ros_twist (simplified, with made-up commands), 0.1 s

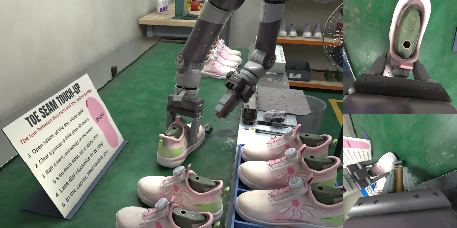R 448 -52 62, 41 60 -69, -38 -57 -73, 22. L 523 110 38, 2 18 -98, 100 -8 0, 68. Base. Camera 227 824 512, 37 -81 -46, -91 -42 0

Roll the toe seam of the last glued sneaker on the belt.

right_twist: {linear: {x: -0.080, y: -0.005, z: 0.017}, angular: {x: -0.02, y: -0.03, z: -0.31}}
right_gripper: {position: 0.012}
left_twist: {linear: {x: 0.000, y: 0.000, z: 0.000}, angular: {x: 0.00, y: 0.00, z: 0.00}}
left_gripper: {position: 0.057}
cmd_vel: {linear: {x: 0.000, y: 0.000}, angular: {z: 0.00}}
